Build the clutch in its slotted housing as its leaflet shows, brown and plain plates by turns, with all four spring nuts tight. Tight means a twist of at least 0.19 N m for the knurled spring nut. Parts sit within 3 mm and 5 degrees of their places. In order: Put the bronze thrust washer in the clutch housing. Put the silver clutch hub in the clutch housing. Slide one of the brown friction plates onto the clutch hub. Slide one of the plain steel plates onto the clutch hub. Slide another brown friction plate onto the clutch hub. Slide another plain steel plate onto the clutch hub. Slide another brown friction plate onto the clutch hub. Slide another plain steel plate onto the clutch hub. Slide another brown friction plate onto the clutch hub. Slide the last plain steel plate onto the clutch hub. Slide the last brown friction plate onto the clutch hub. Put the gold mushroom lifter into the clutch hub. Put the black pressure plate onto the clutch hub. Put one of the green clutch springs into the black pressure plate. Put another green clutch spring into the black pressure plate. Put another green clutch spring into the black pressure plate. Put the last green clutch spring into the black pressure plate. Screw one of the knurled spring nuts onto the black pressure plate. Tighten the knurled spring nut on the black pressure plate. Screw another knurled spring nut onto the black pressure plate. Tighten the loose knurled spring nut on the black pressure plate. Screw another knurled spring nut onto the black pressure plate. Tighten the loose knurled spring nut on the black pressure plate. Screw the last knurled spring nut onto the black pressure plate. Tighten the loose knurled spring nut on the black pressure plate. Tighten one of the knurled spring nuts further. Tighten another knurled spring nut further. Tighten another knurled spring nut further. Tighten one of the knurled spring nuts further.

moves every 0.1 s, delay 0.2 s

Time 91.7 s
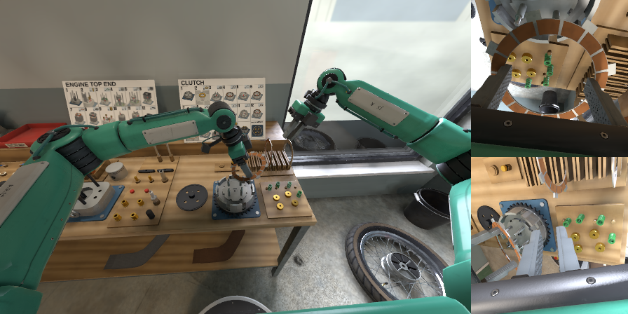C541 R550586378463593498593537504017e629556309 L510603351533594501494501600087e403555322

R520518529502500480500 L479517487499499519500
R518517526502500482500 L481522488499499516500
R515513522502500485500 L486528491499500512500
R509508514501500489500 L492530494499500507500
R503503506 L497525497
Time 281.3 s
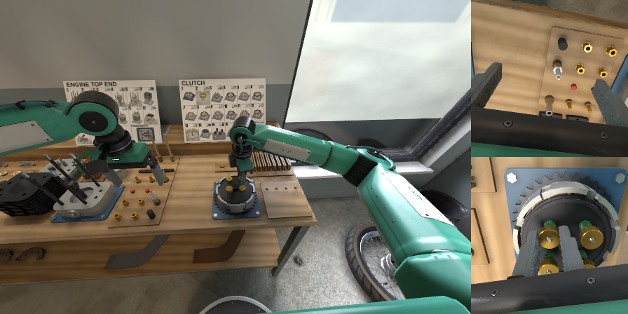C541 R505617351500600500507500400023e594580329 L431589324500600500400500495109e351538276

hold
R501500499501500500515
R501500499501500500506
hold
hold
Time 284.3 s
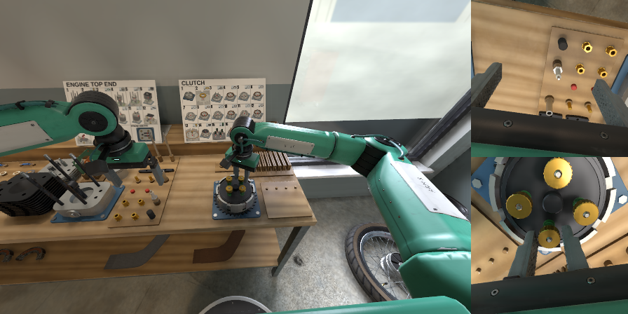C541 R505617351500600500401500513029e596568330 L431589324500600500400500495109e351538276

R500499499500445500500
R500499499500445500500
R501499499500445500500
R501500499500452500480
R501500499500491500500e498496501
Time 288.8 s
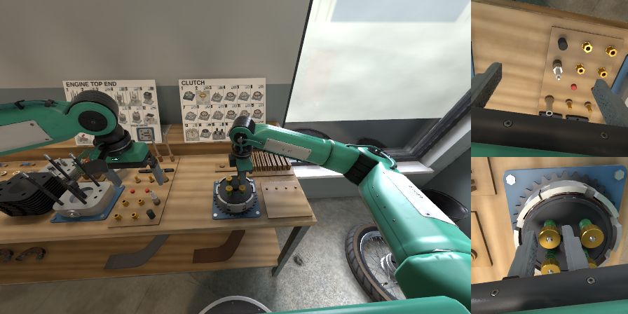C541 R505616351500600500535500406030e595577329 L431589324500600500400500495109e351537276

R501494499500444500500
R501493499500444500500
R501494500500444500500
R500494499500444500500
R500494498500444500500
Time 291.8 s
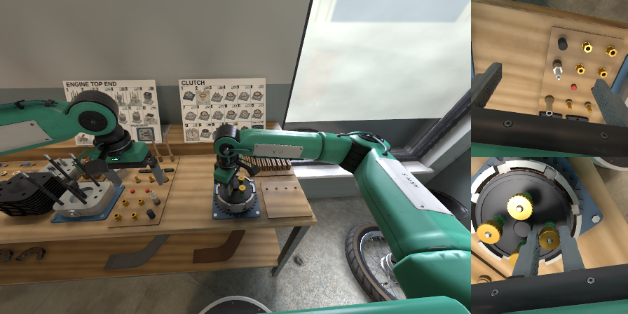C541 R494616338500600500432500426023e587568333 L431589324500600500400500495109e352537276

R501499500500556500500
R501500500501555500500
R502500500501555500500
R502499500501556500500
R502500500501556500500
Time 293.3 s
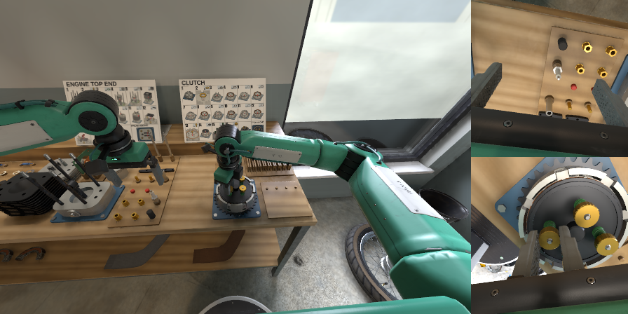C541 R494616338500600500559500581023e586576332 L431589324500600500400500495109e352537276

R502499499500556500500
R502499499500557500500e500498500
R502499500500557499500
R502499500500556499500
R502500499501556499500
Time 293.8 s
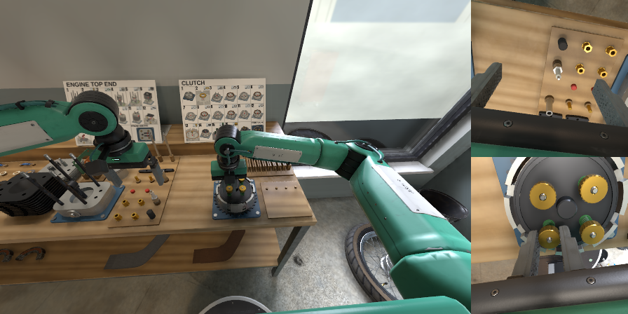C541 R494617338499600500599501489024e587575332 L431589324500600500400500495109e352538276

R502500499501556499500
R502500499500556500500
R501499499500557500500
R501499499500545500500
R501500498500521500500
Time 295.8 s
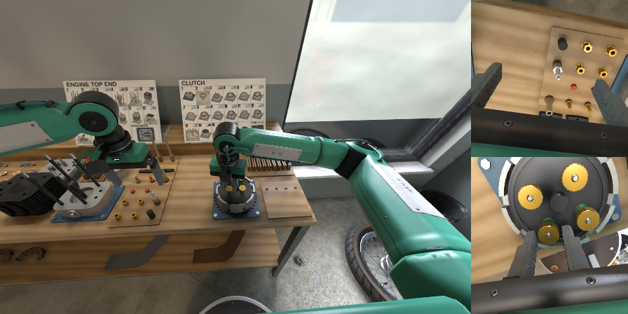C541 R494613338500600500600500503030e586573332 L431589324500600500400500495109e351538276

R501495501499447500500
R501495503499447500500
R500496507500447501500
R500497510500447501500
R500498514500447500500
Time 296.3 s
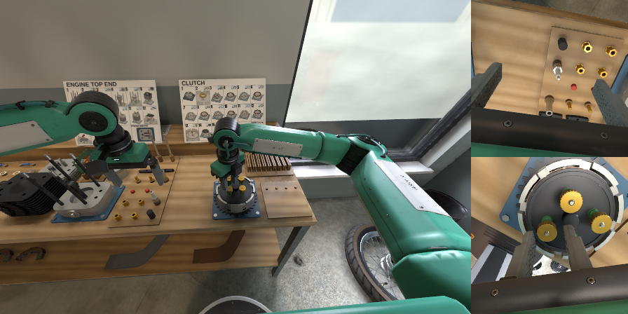C541 R494611340500600500550500586034e586569333 L431589324500600500400500495109e351538276

R500498517500446500500
R500499516500446500500
R500501513500447500500
R500502508500447500500
R500503504500447501500
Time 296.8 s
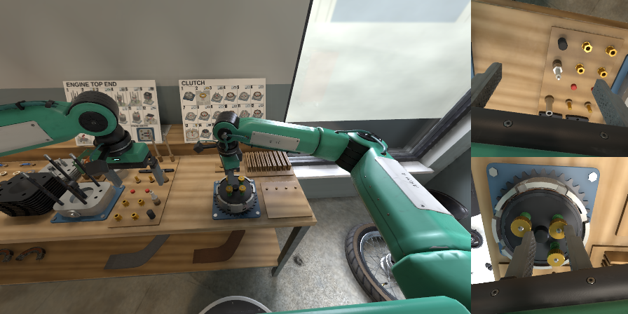C541 R493611349500600500454500589034e585567333 L431589324500600500400500495109e351538276

R501504502500447501500
R501504500500446500500
R501504499500446500500
R501504499500447500500
R501504500500447500500
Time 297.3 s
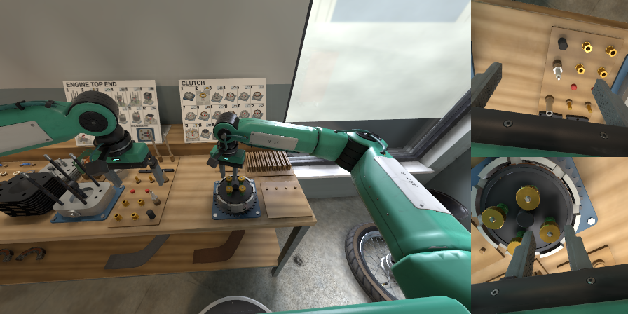C541 R493614350500600500400500507034e585567333 L431589324500600500400500495109e351538276

R501504500500447500500
R501503499500447500500
R501503499500448500500
R501502499500455500500
R501501499500470500476
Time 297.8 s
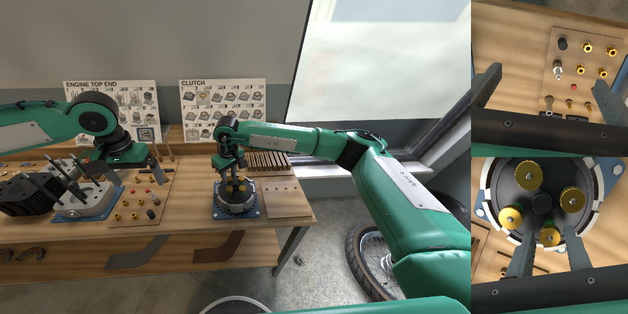C541 R493616350500600500440500420034e585566333 L431589324500600500400500495109e351538276

R501500499501504500500
R501499499501538500500
R501499499500553501500
R501499499500555501500
R501499499500555500500
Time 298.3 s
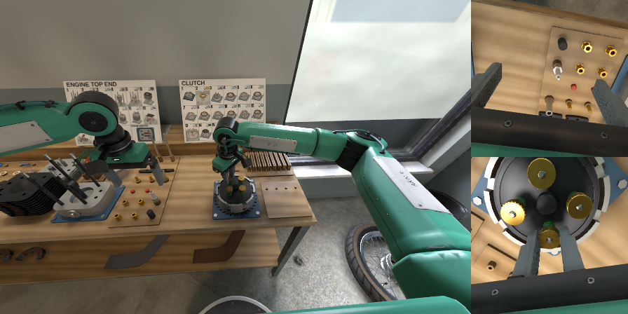C541 R493617350500600500417500444023e585567333 L431589324500600500400500495109e351538276

R501499499500556500500
R501499499500556500500
R501499499500555500500
R501499499501555500500
R501499499501555500500
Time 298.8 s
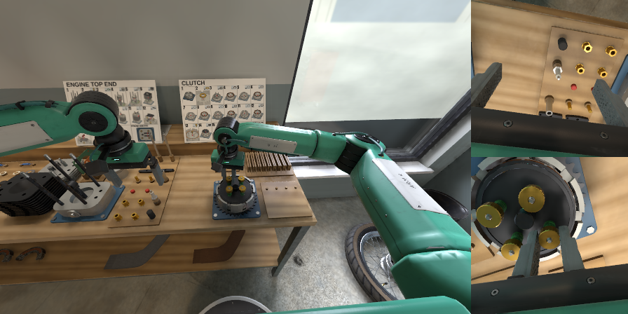C541 R493617350500600500406500534023e585569333 L431589324500600500400500495109e351538276

R501499499500555500500
R501499499500555500500
R501499499500555500500
R501499499500555500500
R501499499500556500500
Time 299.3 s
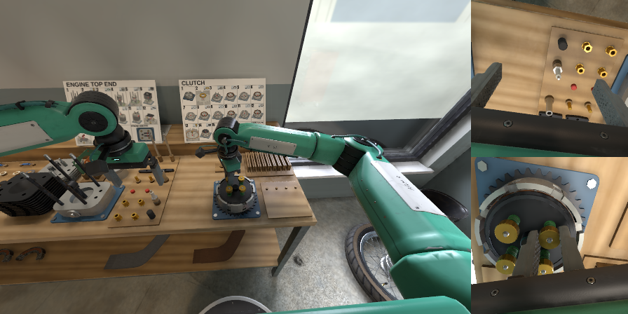C541 R493617350500600500491500600024e585571333 L431589324500600500400500495109e351538276

R501499499500557500500
R501499499500557500500
R501499499500557500500
R501500499500556500500
R501500499500556500500
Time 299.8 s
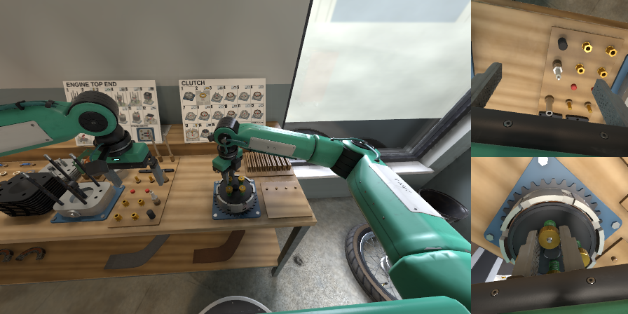C541 R493617350500600500576500565024e584574333 L431589324500600500400500495109e351538276

R501500499500556500500
R501499499500557500500
R501499499500556500500e501494501
R501499500501556500500e500489502
R501499500500556500500
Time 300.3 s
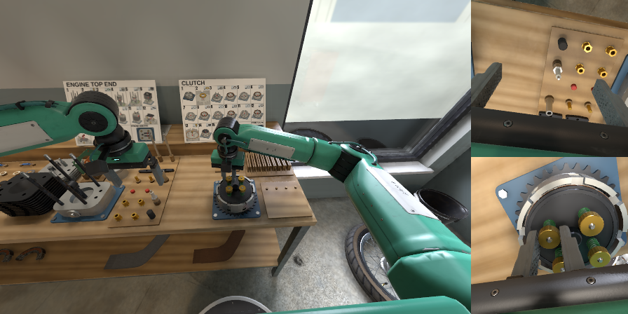C541 R493616350500600500594500467024e584575332 L431589324500600500400500495109e351538276

R501499499500557500500
R501499499500557500500
R501499499500552500500
R501499499500533500500
hold
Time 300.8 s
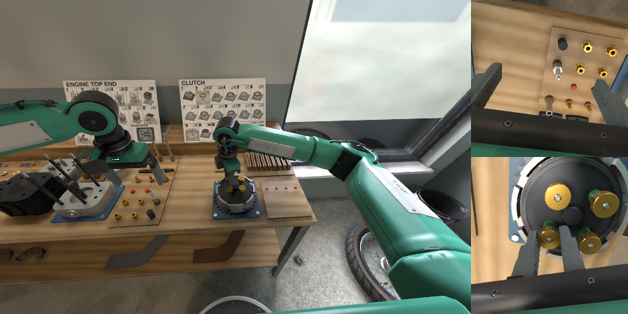C541 R493616350500600500515500401024e584576332 L431589324500600500400500495109e351537276

R501499499500503500500
hold
hold
R501499499500501500514
R501499499500501500507
hold
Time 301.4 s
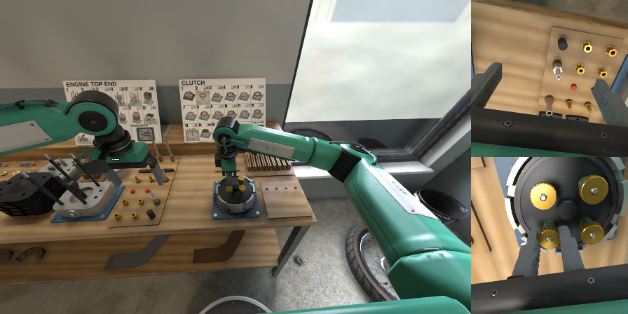C541 R493616350500600500510500401029e584577332 L431589324500600500400500495109e351537276

hold
R501499499500498500500
R501499499500486500500
R501498499500472500500
R501496499500459500500
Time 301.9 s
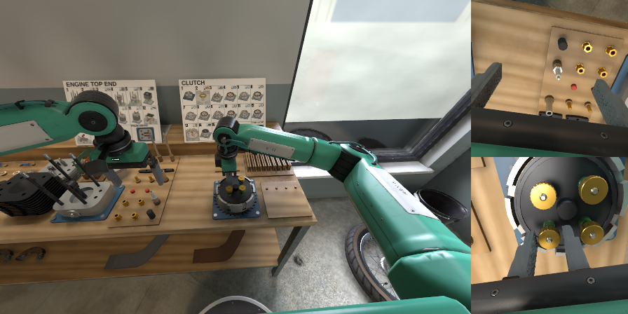C541 R493616350500600500519500402030e584576332 L431589324500600500400500495109e351537276

R501495499500449500500
R501495499500446500500
R501494499500445501500
R501494499500445501500
R501494499500445500500
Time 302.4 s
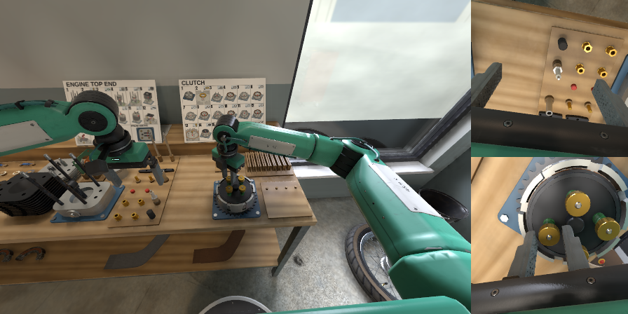C541 R493614350500600500590500456030e584572333 L431589324500600500400500495109e352537276

R502494499500445500500
R502494498500445500503
R504494496500445500500
R505494495500444500500
R509496492500444500500
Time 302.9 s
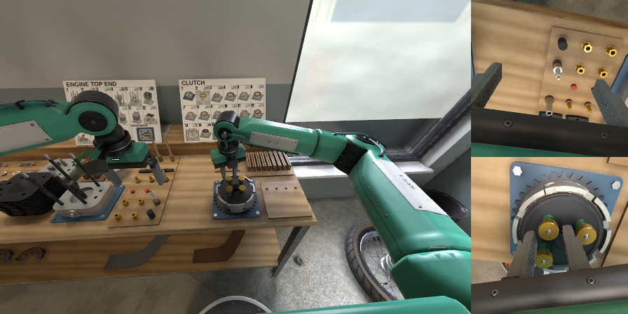C541 R494611349500600500577500564033e585569333 L431589324500600500400500495109e352537276

R513498489500445500500
R517499486500445500500
R518499484500445500500
R517499485499445500500
R515500487499445500500
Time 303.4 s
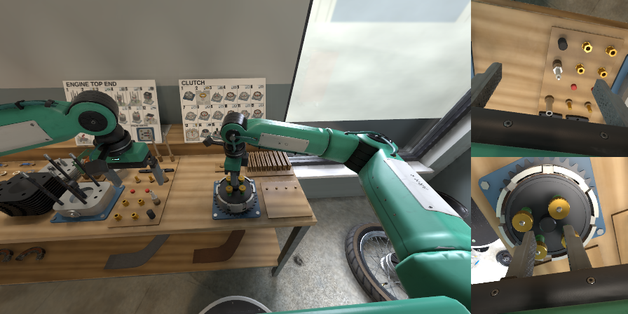C541 R501610343500600501483499599033e593567331 L431589324500600500400500495109e351537276

R511502490500445500500
R507503493500445500500
R504504496499445500500
R503504498500445499500
R502504498500445500500
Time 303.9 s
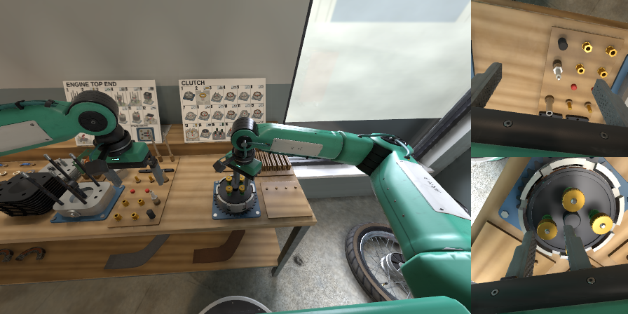C541 R505612339500600500410500545033e598567329 L431589324500600500400500495109e351537276

R501504498500445500500
R501505499500445500500
R501504499500445500500
R501504499500445500500e501497500
R501504499500447500500
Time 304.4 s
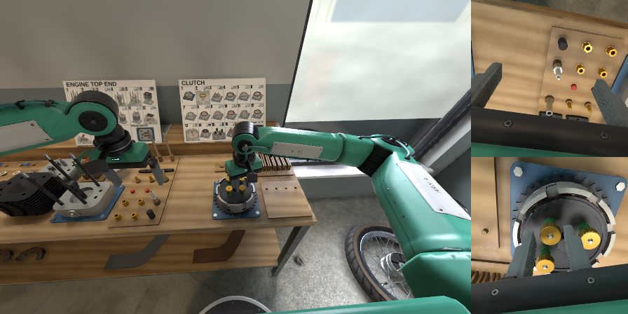C541 R506615339500600500416500445033e599568329 L431589324500600500400500495109e351537276

R500502500500454500500
R500501499500468500477
R501500499500503500500
R501500499501538500500
R501500500500553500500
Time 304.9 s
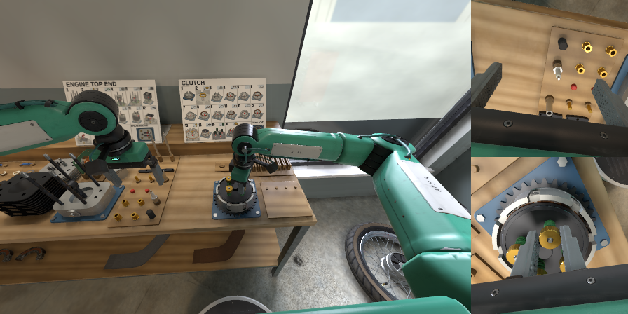C541 R506616339500600500462500408024e599567329 L431589324500600500400500495109e351537276

R501500500500555500500
R501500500500556500500
R501500500501556500500
R501500500501555500500
R501500500500555500500
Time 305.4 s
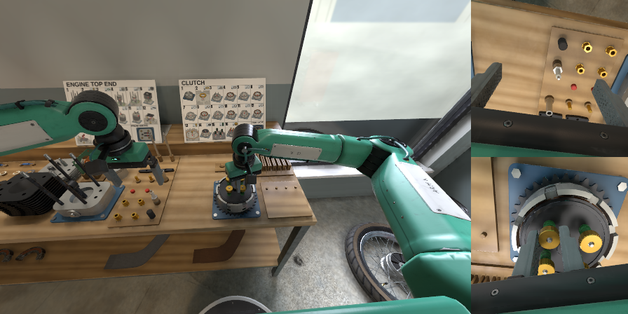C541 R506616339500600500401500485024e599569329 L431589324500600500400500495109e351537276

R501500500500555500500
R501500500501555500500
R501500500501556500500e500501500
R501500500500556500500
R501499500500555500500
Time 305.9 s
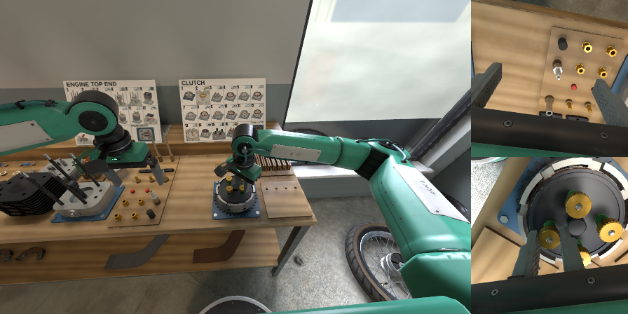C541 R506616339500600500438500578024e598571329 L431589324500600500400500495109e351537276

R501499499501555500500
R501500499501556500500
R501500500501556500500
R501500500500556500500
R501499500500557500500
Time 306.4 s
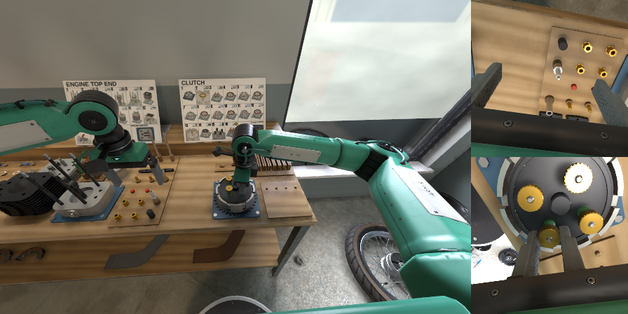C541 R506616339500600500535500594024e598573329 L431589324500600500400500495109e351537276

R501499500501556500500
R501500500501556500500
R501500500500557500500
R501499500500557499500
R501499499500556499500e498499501
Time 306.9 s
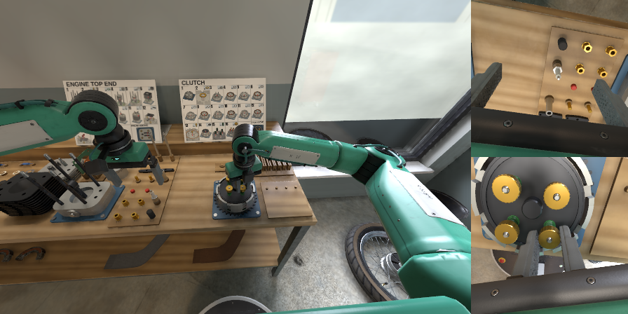C541 R506616339499600500599501515024e598576328 L431589324500600500400500495109e352537276

R501499499501556500500e503489501
R501499499501556500500
R501499499500556500500e501500500
R501499499500556500500
R501499499500553500500
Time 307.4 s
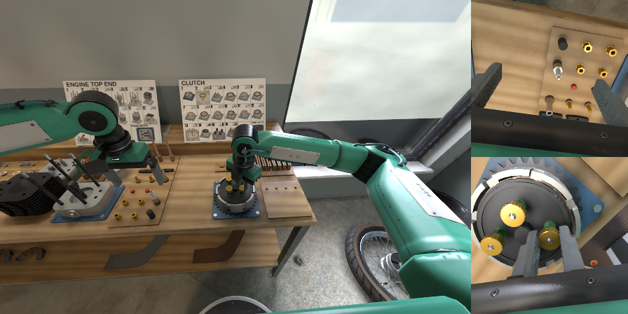C541 R506616339500600500555500416024e598574328 L431589324500600500400500495109e351537276

R500500499500534500500
hold
hold
R501500500500501501500
hold
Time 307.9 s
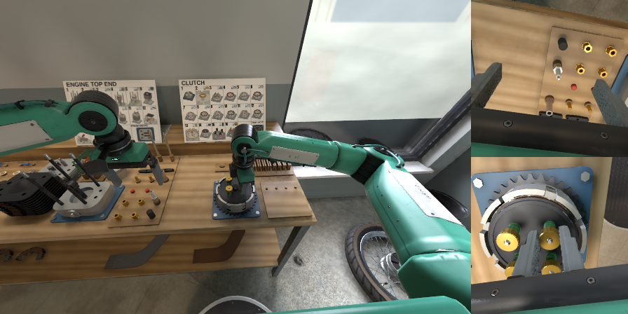C541 R506616339500600500518500402023e597576329 L431589324500600500400500495109e351537276

R501500500500501500514
R500499499500500500507
R500499499
hold
R501498499
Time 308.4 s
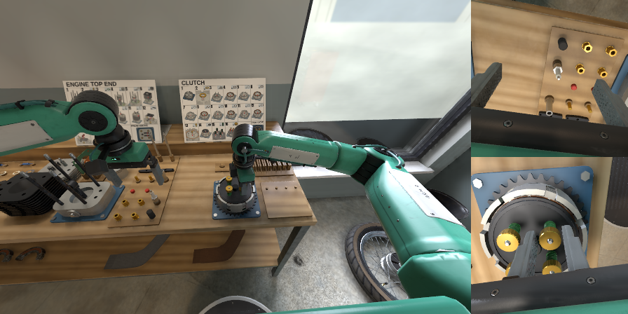C541 R506616339500600500518500402030e598576328 L431589324500600500400500495109e351537276

R501491499
R502481499501500500540
R508473498501500500540e505479501
R516468498500499500540e514468498
R529470498500490500540e527469491
R539475497500478500527e537470484
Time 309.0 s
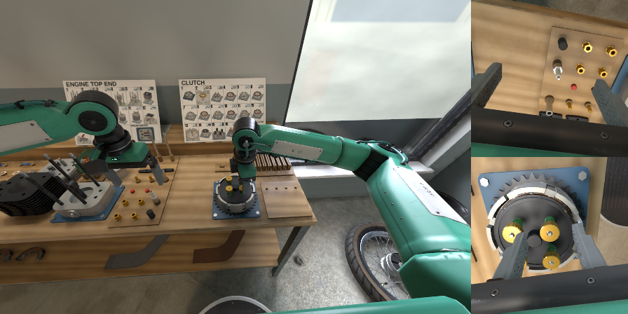C541 R508607339500600501518501402075e601567328 L431589324500600500400500495109e352537275

R544479496499467500500e540478480
R544479496499460500500e538488478 Le501499501
R544481496500458500500
R543481497500459500500
R536484497500464499500
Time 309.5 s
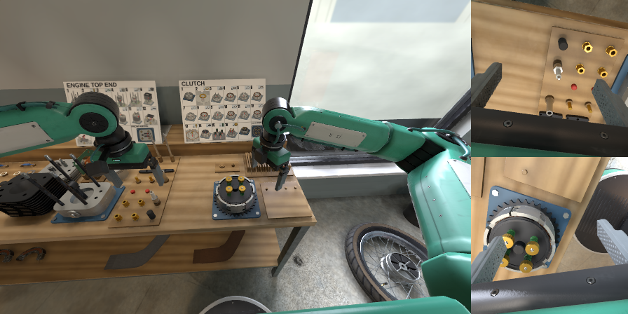C541 R529595338500600500566500425110e621557317 L431589324500600500400500495109e351537276

R526488497500472499500
R513493498500485500500
R504498499500495500500
hold
hold
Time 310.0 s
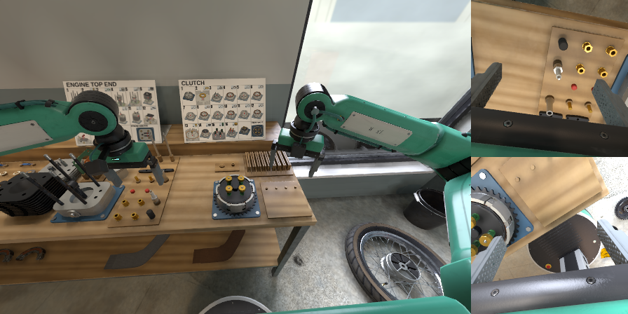C541 R543589337499600500594501466110e630557310 L431589324500600500400500495109e351537276

R500499499
hold
R499499499
hold
hold
hold
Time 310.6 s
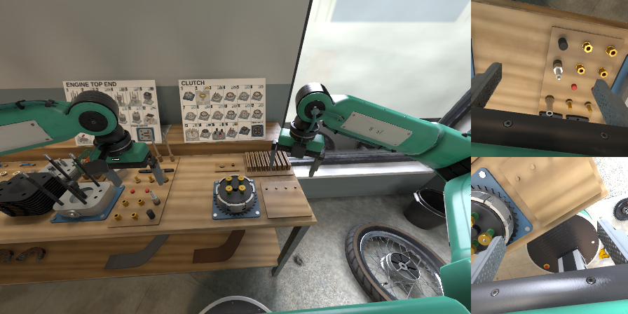C541 R543589337500600500594500466110e629556310 L431589324500600500400500495109e351537276

hold
hold
hold
hold
hold
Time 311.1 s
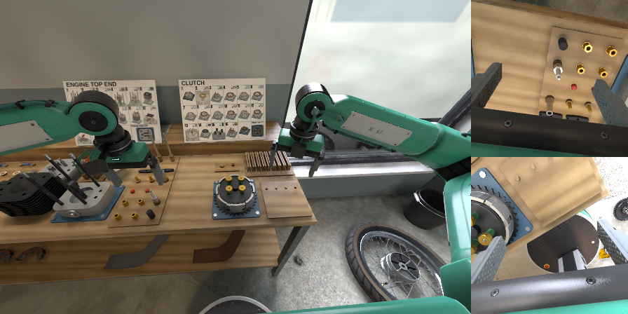C541 R543589337500600500594500466110e629556310 L431589324500600500400500495109e351537276

hold
hold
hold
hold
hold
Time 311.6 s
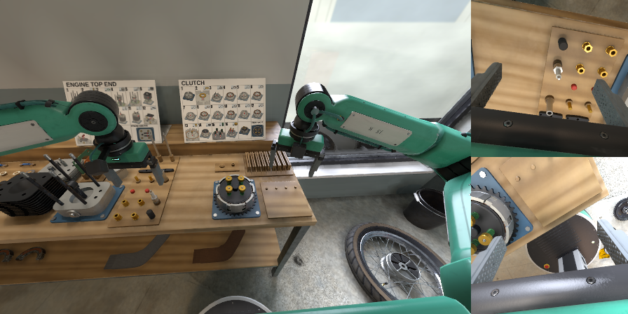C541 R543589337500600500594500466110e629556310 L431589324500600500400500495109e351537276

done
